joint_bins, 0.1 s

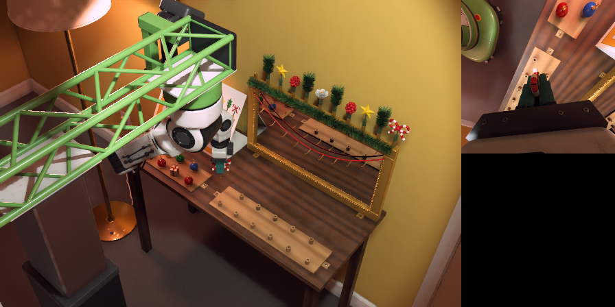R joints -105 49 105 112 -46 -94 40, 611 173 197, 0 0 -100, 78 62 0, 12. Torso joints 596. Base. Camera -389 -743 1545, 55 48 -69, 65 -76 0

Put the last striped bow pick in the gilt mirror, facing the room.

141 135 113 124 118 121 134 0 128 128 128 128
